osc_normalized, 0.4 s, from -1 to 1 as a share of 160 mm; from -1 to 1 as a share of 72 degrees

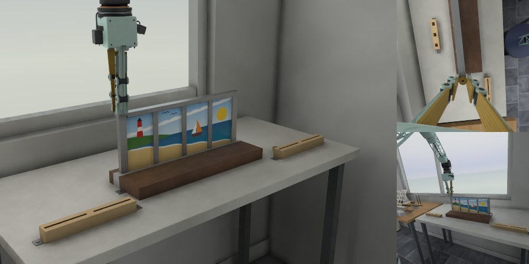R 887 235 245, -1 0 -100, -97 24 1, 26. Base. Camera -198 885 567, 72 -62 -31, -65 -76 1

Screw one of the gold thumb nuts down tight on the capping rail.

[0.000, 0.001, -0.004, -0.001, -0.001, -0.164, 1.00, 0.000, 0.000, 0.000]
